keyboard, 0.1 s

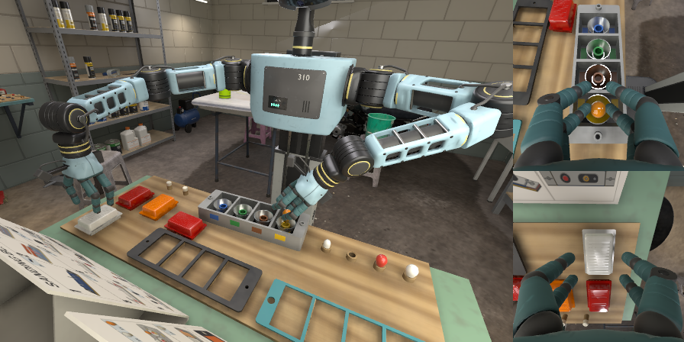R -416 380 524, 0 100 0, -91 0 42, 63, tips 19 -40 131, 19 40 131, -19 40 131, -19 -40 131. L 85 374 513, -57 79 24, 38 0 92, 19, tips 19 18 131, 19 -17 131, -19 -18 132, -19 18 131. Base. Camera 464, 2 47 89, 100 -4 0

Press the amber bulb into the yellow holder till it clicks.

L> f1
